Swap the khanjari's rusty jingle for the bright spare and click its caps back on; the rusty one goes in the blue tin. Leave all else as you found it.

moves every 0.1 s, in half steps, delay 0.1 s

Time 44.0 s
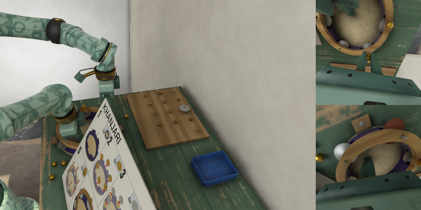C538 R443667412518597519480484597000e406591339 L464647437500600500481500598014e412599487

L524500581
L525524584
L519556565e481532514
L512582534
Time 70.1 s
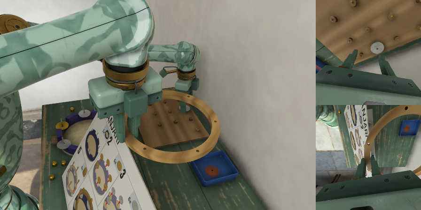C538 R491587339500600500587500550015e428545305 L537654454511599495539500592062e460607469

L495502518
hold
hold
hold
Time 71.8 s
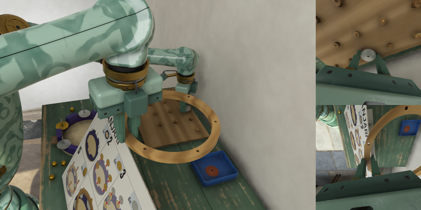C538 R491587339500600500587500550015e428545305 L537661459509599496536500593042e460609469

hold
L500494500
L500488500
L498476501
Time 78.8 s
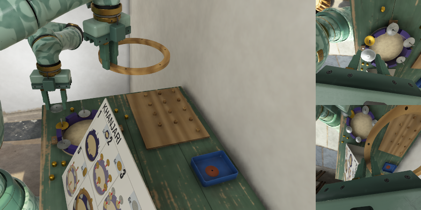C538 R474587404500600500564500576015e426545350 L425638421502599490599500513042e422607495

hold
L499530511e478536509
L498560521e455562518
L499562517e454558514
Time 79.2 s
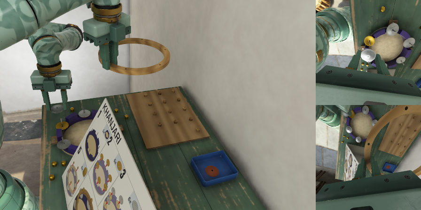C538 R474587403500600500564500576015e426545350 L426638421502599490599500513042e420609496

L500546506e470540505
L498534501e479528500
L498524499e485522498
L500520500
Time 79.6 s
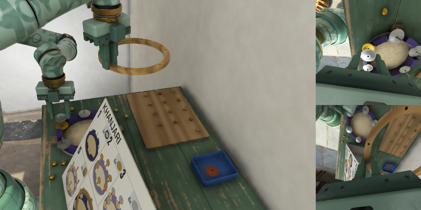C538 R474587403500600500564500576015e426545350 L425652424501600490599500513042e413619498

L498522501
L498524501
L499522498
L499516498
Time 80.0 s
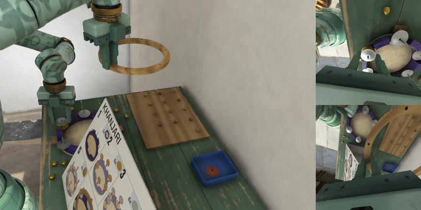C538 R474587404500600500564500576015e426545350 L425657424501600490599500513042e409623497

L500510500
hold
hold
hold
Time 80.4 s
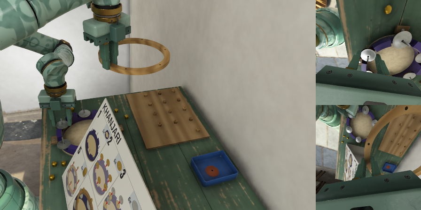C538 R474587404500600500564500576015e426545350 L426659424501600490599500513042e408625497

L498500499500500500514
hold
hold
hold
R489518497500496500500 L500476500
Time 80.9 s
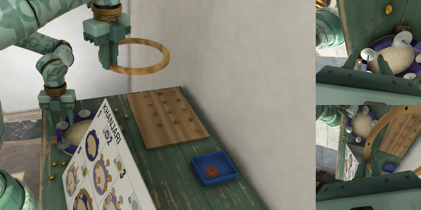C538 R474587404500600500564500576015e426545350 L425659424501600490599500513056e408625497

R470554490500486500500 L500434500
R456582486500480500500 L508416514498494501540e537436518
R451590483502480499500 L520428538496482499540e504446541
R450590486500480500500 L528442558493474498540e477456557
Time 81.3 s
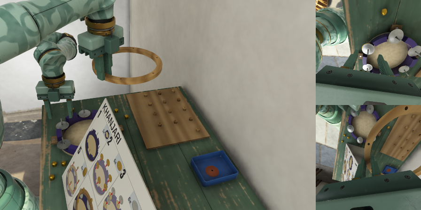C538 R469597402500600500558500582015e429548341 L426648425502599489599500514057e413617499

R450588488500478500500 L532448566491470498522
R450588488500478500500 L533450561491472498500
R452590485500478500500 L535448561493472498500
R452590485501478502500 L524458547496478499500
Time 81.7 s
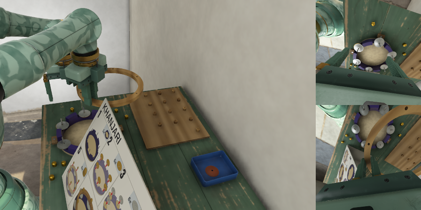C538 R458617399501600500544500590015e433557331 L433637438506598484594500534110e407607511

R452590485501480502500 L511480524498488499500
R452590485500480500500
R452590485500478500500 L500500500
R463568488500484500500
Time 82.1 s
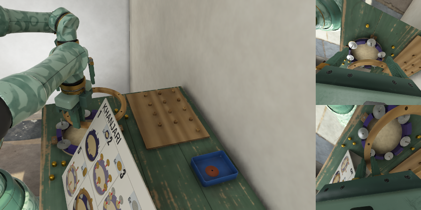C538 R448637396500600500529500596015e435568326 L436631444509598482590500544110e404603516

R481532493500492500500
hold
hold
hold
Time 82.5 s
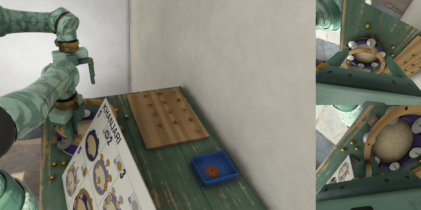C538 R443646395500600500521500598015e436572325 L436631444509598482590500544110e403603516

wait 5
L498500501
hold
hold
L500500500
hold
R498502501
R499516504502498499500
R498528507
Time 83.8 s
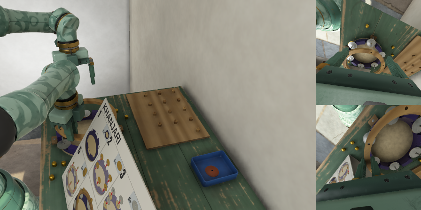C538 R443646395500600500521500598015e436572325 L436632444509598482590500544110e403603516

R497528505501498502500
R498520501
R500514500
R500514500
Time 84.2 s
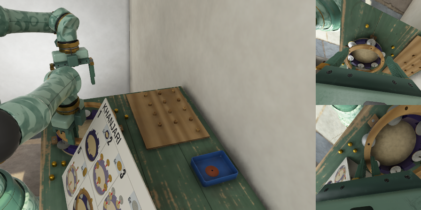C538 R443651396499600500520500598015e436576326 L436632444509598482590500544110e403603516

R500518500e500520500
R500522500
R499520498
R499512498
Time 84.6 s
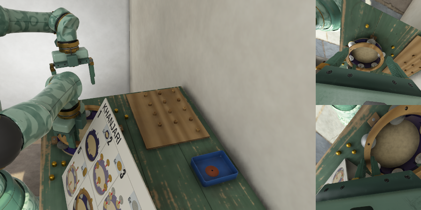C538 R443655396499600500520500598015e436579327 L436631444509598482590500544110e403603516

R500504500
hold
R500500500
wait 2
R500500500500500500525
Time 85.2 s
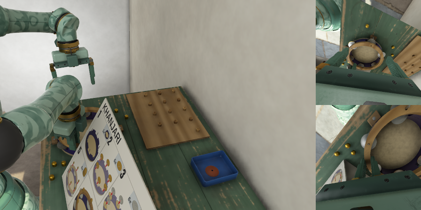C538 R443657396499600501520500598015e436581327 L436632444509598482590500544110e403603516

hold
hold
hold
R498484499 L496502501501492502460
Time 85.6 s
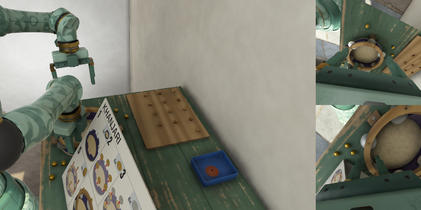C538 R443657396499600501520500598040e436581327 L436632444509598482590500544110e403603516

R498456499 L491510505501478504460
R489444484500508500492 L488516508502470506460
R475452457498522499500 L488518510504466505461
R462472430498532499500 L488516508504466505500e495502504
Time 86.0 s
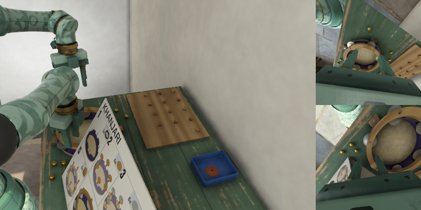C538 R441649393500600501524500597032e436576324 L435634446509598485582502558046e402602517

R452488410500536500500 L488516508504464505500e493502504
R453510412500536500500 L488516508502464506500e493500504
R460536428498536501500 L488516510504466505500
R474556454498528501500 L488518510504466505500
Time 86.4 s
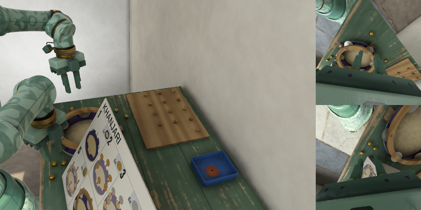C538 R432648376501600500548499588032e432574307 L432638447508599489563503577032e401602518

R488566481500514500500 L488516510502466506500
R496554495 L488516510502464506500
R498526501 L488516508504464505500
L488516508504466505500
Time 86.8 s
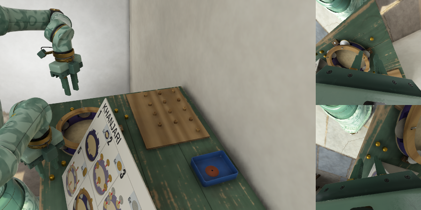C538 R429660372500600500556500583032e430582303 L430642450507600493541504591032e399602519

L490514507504466505500
L490514507502466506500
L492514507502466506500
L491516505504466505500
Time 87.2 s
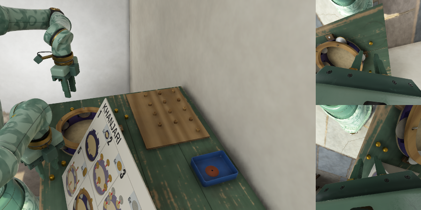C538 R429660372500600500556500583032e430583303 L428645451504600496517503599032e399601520

L491522505504464505500
L493526504502464506500
L495524504502466506500
L496532501503474503500
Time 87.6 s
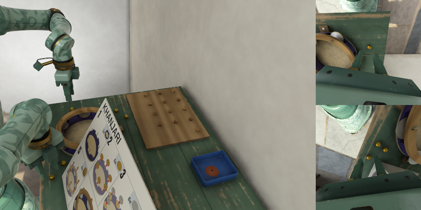C538 R429660372500600500556500583032e430583303 L427650452501600499490501600032e399602519

L498550499501486502500e489532493
L498548501e484532494
L498524501
hold
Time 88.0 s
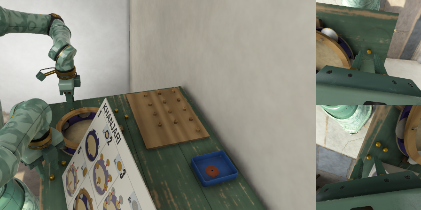C538 R429660372500600500556500583032e430583303 L426659452499600500481500598032e397607518

R499500498
L500500500
hold
hold
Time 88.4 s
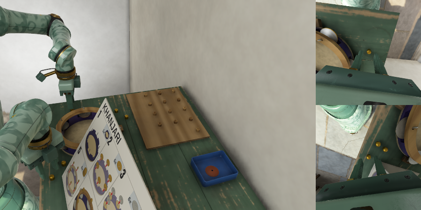C538 R429660372500600500556500583032e430583303 L426659452500600500481500598032e397607518

hold
L498514501
L496528501
L496528501
L498522501
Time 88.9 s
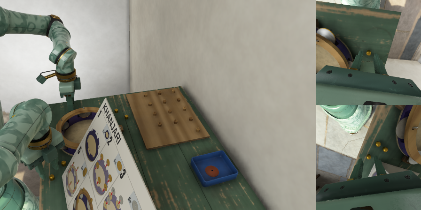C538 R429660372500600500556500583032e430583303 L426662453500600500481500598032e396608518

L500514500
L500508500
hold
hold
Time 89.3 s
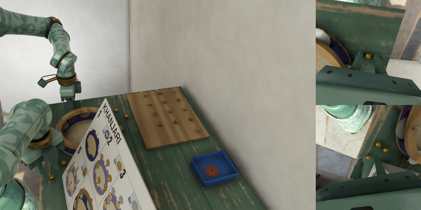C538 R429660372500600500556500583032e430583303 L426666453500600500481500598032e395610518

hold
L500500500500500500468
hold
hold
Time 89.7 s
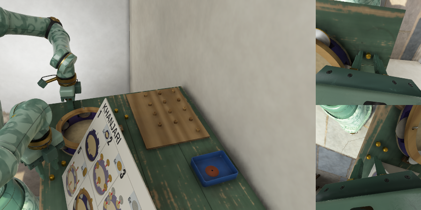C538 R429660372500600500556500583032e430583303 L426666453500600500481500598017e395610518

hold
L498476499
L498434501
L504410499
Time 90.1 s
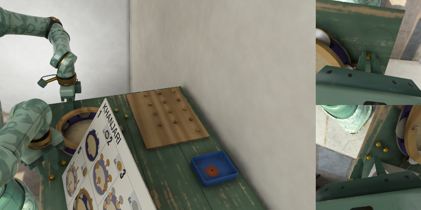C538 R429660372500600500556500583032e430583303 L426664453500600500481500598014e395609518

L507412496
L522436483
L544464466
L562484455
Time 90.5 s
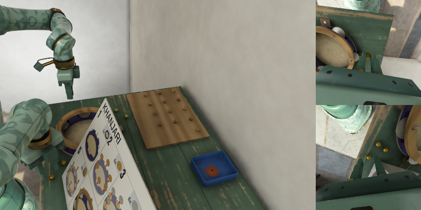C538 R429660372500600500556500583032e430583303 L428647451500600499481501598014e401601518

L567494451502500499500e561514446
L551498462
L523500481
hold
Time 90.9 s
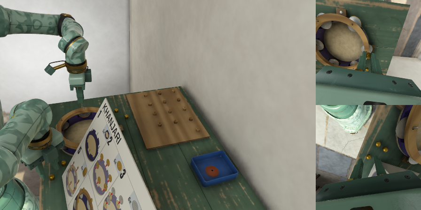C538 R430660372500600500556500583032e430583303 L440645442499600501481499598014e413602508

hold
hold
hold
R502514499 L501512502
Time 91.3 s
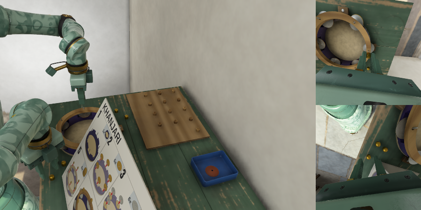C538 R429660372500600500556500583032e430583303 L441645441500600500481500598014e414603507

R504528499 L501524504
R502532499 L501526504
R500524500 L500522500
R500514500 L499520498
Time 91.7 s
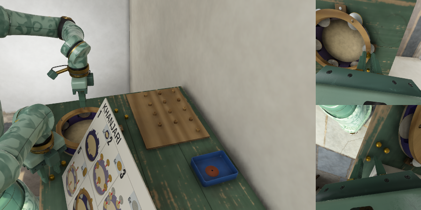C538 R430665372500600500556500583032e430586303 L441649442500600500481499598014e413605507

R499508498 L499522498
L501522502
R500502500 L501518502
L501518502
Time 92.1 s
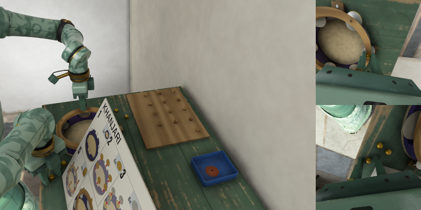C538 R430667372500600500556500583032e430587304 L441653442500600500481500598014e412608507

L500514500
L500504500
L500496500
R500498500
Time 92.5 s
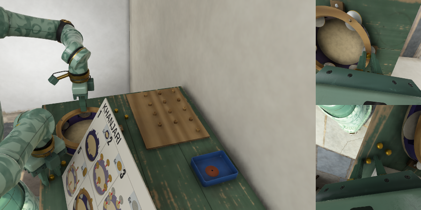C538 R430667372500600500556500583032e430587304 L441654442500600501481499598014e412608507

hold
L498496501
hold
hold
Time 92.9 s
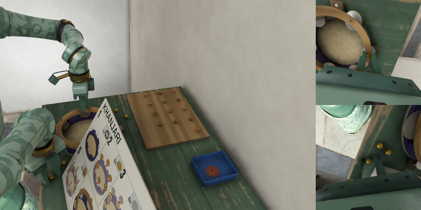C538 R430667372500600500556500583032e430587304 L441654442500600501481499598014e412608507

R498500501500500500468 L500496500498500501518
hold
hold
hold
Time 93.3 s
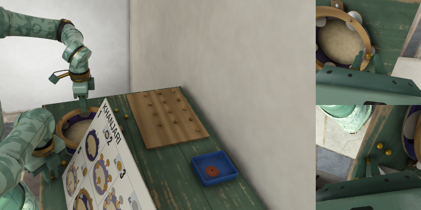C538 R430667372500600500556500583014e430587304 L442653442500600500481500598032e411607507

R500492500 L498496499
R500454500 L498476499
R500420506 L505458503
R506424540 L541464517e510484499
R512450576 L576486532e508500491
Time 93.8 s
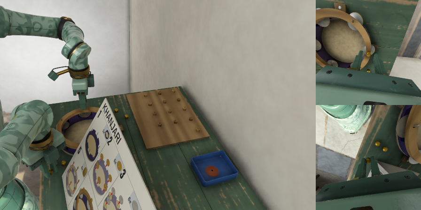C538 R430658372501600501556499583014e430582303 L442649442500600500481500598032e413604508

R518464597 L596498540500500500500e511504486
R522466596 L598502542e516504483
R545472568 L586516535e514516477
R577480540 L571536529
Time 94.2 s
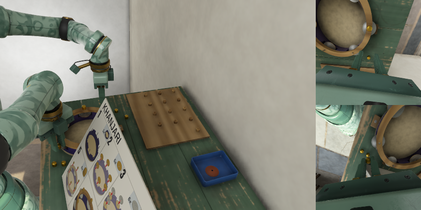C538 R434649390500600499556501583014e435577320 L460647449499600500481500598032e415604505

R596488521502500501500 L541554517
R596492513 L514562506
R562494505 L501542502
R521498500
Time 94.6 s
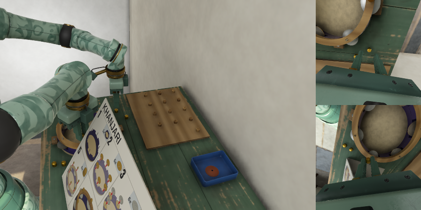C538 R452646396499600500556501583014e436576327 L470657453499600500481500598032e416611501

hold
hold
hold
hold
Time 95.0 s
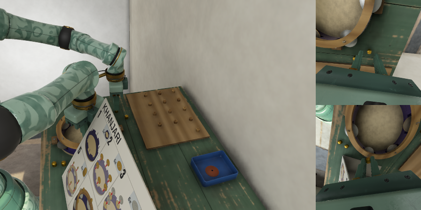C538 R455646396500600500556500583014e436575328 L469659453500600500481500598032e415612501

hold
R499512498 L498514501
R499526498 L497530505
R499530498 L497532505
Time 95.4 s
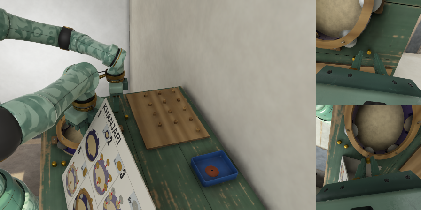C538 R455648396500600500556500583014e436576328 L469661454500600500481500598032e415612501

R500522500 L498522501
R498520501 L498514499
R498522501 L498508501
R499522498e501520502
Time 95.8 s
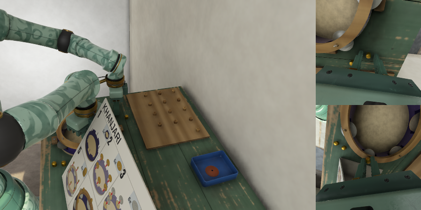C538 R455653396500600500556500583014e436579328 L469666454499600500481500598032e413615500

R499518498e500518500
R499514498e500514500
hold
R499504498
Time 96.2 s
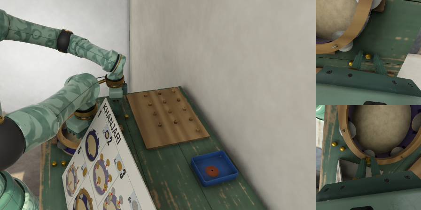C538 R455655396500600500556500583014e436582328 L469666454500600500481500598032e413615500

R499496498
hold
hold
hold
hold
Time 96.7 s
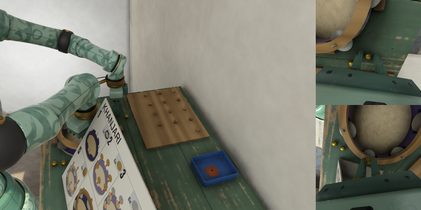C538 R455655396500600500556500583014e436582328 L469666454500600500481500598032e413615500

R500496500500500500518 L499500498500500500468
hold
hold
hold
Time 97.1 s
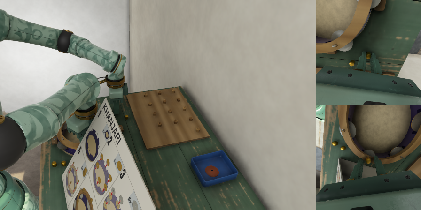C538 R455655396500600500556500583032e436581328 L469666454499600500481500598014e413615500

R498496501 L498492501
R498474501 L498456501
R498454499500498500500 L500418500
R485458492500486500500 L498406494
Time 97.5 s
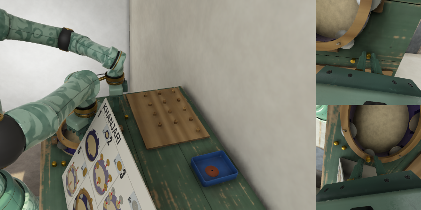C538 R455651396500600500556500583032e436580328 L469660454500600500481500598014e414614501

R473478485500474500500 L494422485
R465490481500466500500 L489448462e522474489
R463496480500464500500 L482472439e526490474
R460498477498464501500 L478488425e527498465
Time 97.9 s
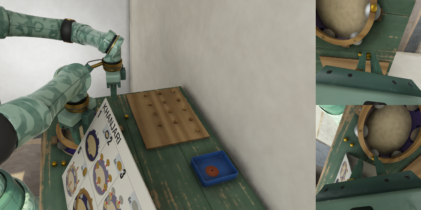C538 R449647393500600500539500592032e436575324 L467646449500600500481500598014e418604502

R458498477498466501500 L479496429
R456500480500466500500 L487500456
R458502479500464500500
R463504480500464500500 L498498499
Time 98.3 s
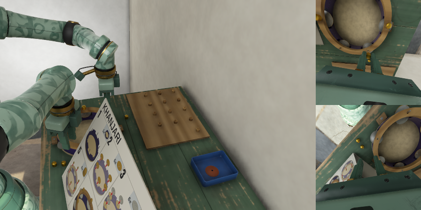C538 R441647388500600500514500599032e435573319 L464645437500600500481500598014e423604495

R470510482498466501500
R478524488498464501500
R488538493500468500500
R493554498500480500500
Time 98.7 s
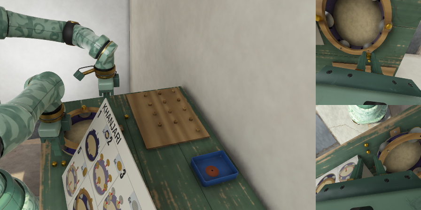C538 R435650385500600500487500599032e434572317 L464645437500600500481500598014e423604495

R498560499
R500540500
hold
hold
